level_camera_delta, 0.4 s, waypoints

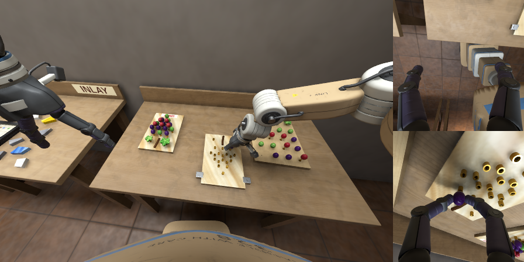R 166 504 357, -5 93 36, -87 13 -47, 16, tips 0 -16 145, 0 17 146. L -272 238 175, 0 100 0, 100 0 1, 126, tips 0 75 146, 0 -74 147. Base. Camera 558, 0 75 66, 100 0 0

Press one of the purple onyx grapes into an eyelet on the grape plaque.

R500515499500500500485t500521490i500467482 L500500500500500500500 B500500501
